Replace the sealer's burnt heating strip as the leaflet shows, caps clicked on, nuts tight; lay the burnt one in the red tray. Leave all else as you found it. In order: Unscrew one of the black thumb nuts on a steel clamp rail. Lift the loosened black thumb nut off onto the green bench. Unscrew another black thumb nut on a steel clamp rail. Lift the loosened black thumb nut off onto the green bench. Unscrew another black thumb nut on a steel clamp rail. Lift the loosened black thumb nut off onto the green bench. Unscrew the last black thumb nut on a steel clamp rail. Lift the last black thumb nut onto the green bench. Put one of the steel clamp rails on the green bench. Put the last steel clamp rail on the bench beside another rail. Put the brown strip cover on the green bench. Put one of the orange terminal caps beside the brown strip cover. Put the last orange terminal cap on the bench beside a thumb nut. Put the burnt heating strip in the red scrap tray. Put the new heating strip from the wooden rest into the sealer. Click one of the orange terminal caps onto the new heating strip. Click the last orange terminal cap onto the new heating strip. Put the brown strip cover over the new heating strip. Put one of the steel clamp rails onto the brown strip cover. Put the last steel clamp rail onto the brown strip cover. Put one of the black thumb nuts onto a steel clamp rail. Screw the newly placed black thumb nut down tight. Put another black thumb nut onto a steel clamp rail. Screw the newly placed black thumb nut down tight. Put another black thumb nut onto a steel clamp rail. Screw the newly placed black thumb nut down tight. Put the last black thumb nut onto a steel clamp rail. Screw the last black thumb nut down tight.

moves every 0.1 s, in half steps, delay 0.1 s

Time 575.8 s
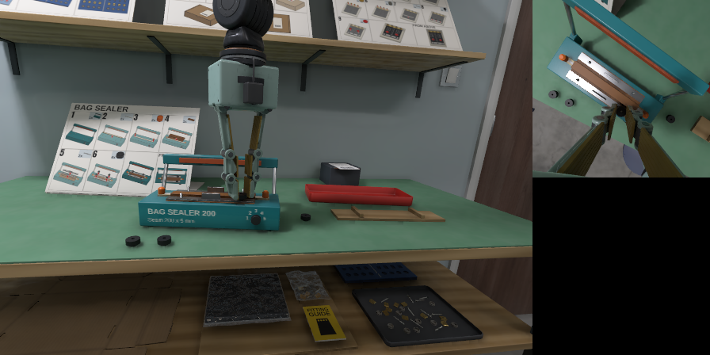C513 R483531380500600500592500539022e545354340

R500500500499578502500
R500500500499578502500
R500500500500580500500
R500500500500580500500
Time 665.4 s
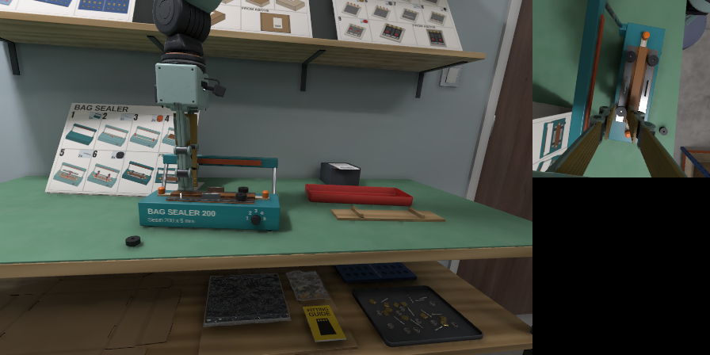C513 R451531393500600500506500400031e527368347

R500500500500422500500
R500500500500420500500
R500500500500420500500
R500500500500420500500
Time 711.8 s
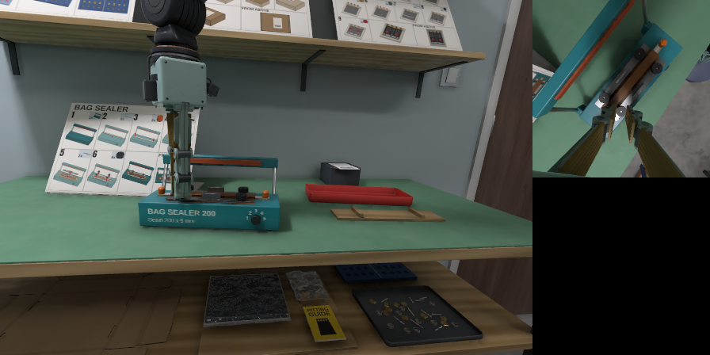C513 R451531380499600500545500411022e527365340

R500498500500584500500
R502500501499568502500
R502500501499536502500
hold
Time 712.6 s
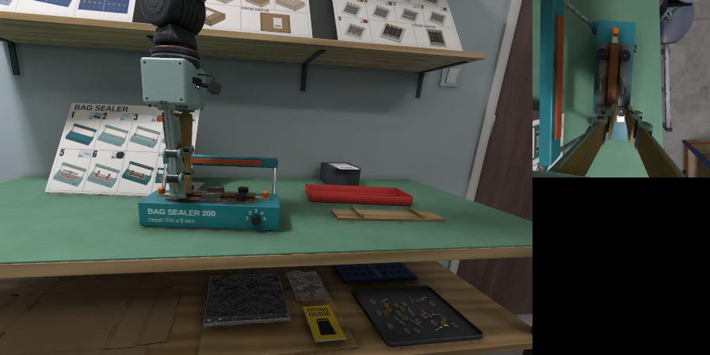C513 R451531380500600500493500400022e527365340

hold
hold
R500502500
hold
hold
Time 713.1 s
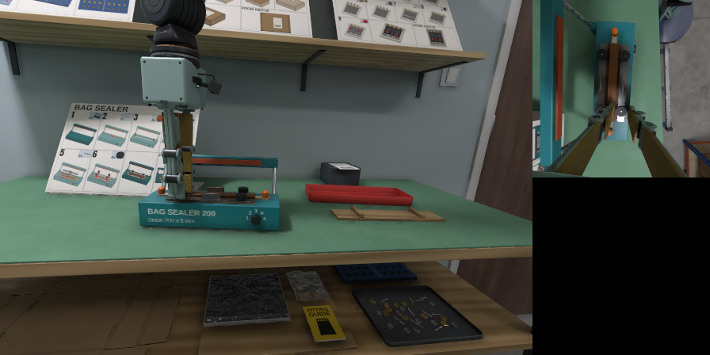C513 R451531380500600500493500400034e527365340

hold
R500484500500500500512
R502464499
R512440493
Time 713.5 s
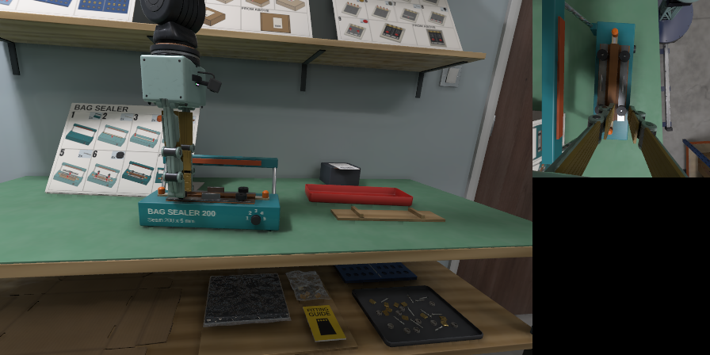C513 R451529380500600500492500400038e528365340

R520426489
R532418483
R540420479
R547426475
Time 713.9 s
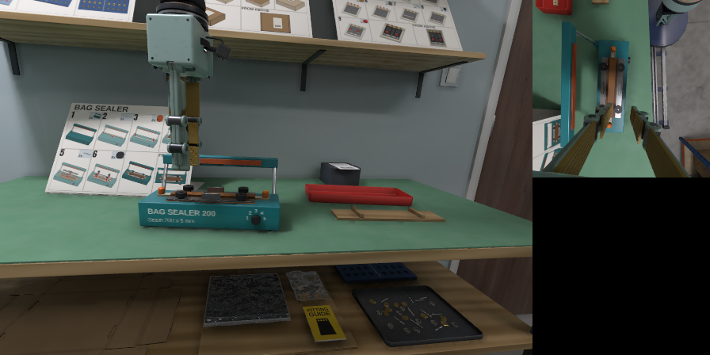C513 R456513377499600501492501400046e538356335

R549436475
R540454479
R527472485
R512488493
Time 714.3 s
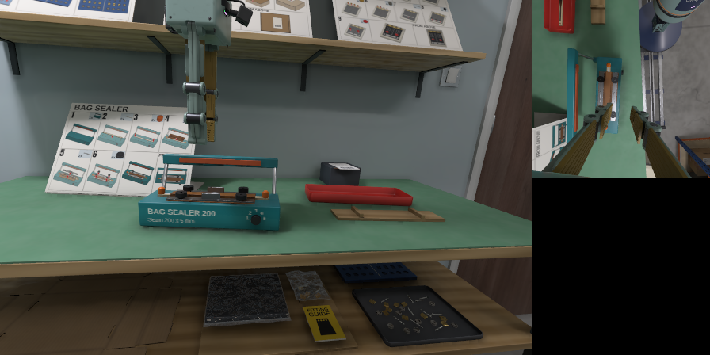C513 R466501372498600501492501400046e551347328

hold
hold
hold
hold
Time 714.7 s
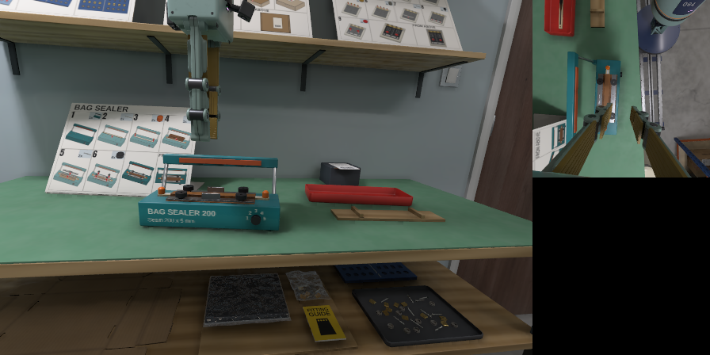C513 R467500372499600500492500400046e552347327

hold
hold
hold
hold
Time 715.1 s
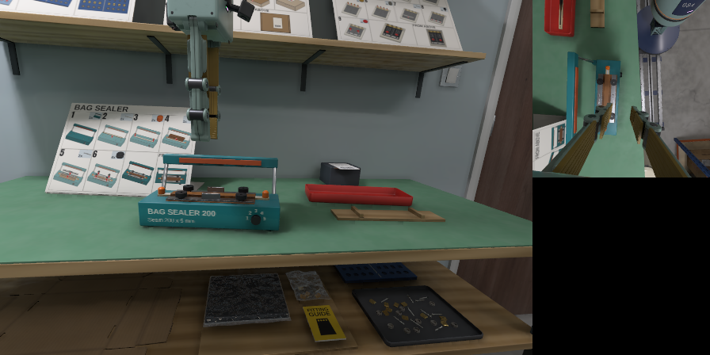C513 R467500372500600500492500400046e552347327

hold
hold
hold
hold
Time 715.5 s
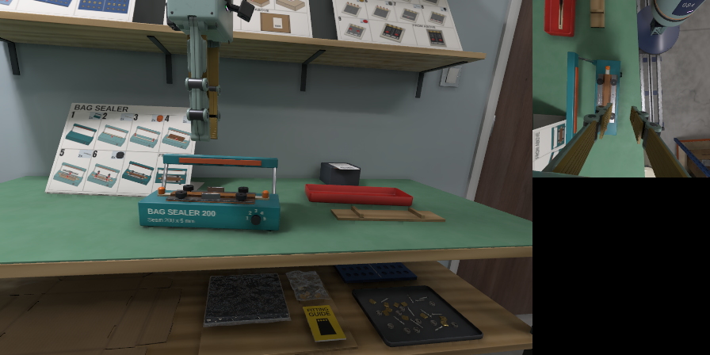C513 R467500372500600500492500400046e552347327

done
